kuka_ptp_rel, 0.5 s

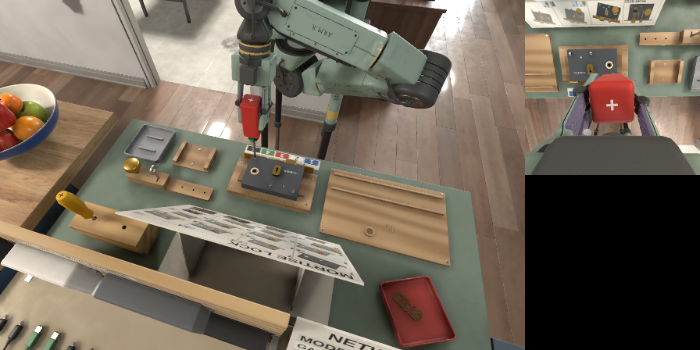R joints -63 111 38 132 53 107 97, 490 -55 216, 27 0 -96, -2 -100 -1, 42. Torso joints 603. Base. Camera 931 109 687, -51 -17 -84, -28 96 -2

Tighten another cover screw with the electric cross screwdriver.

PTP_REL {A1 -7.57, A2 -0.97, A3 6.07, A4 -6.24, A5 6.26, A6 -2.10, A7 15.90}
GRIP(29.9)
